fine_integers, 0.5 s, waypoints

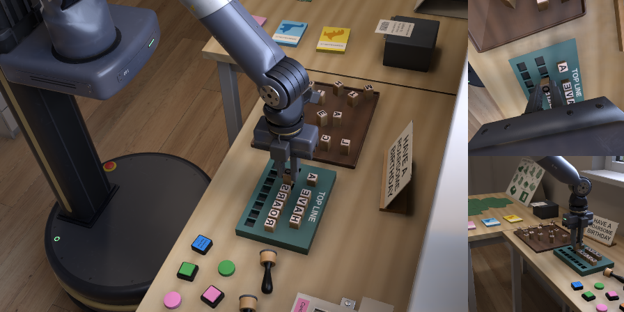R 601 -159 64, 1 0 -100, 100 -1 1, 17. Base. Camera 850 -839 869, -33 62 -72, 92 37 -10
60133,-15901,6411,22299,22086,146,1680,0,0,0

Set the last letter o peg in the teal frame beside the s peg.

60126,-15914,4349,22292,22076,155,0,-9,2,0
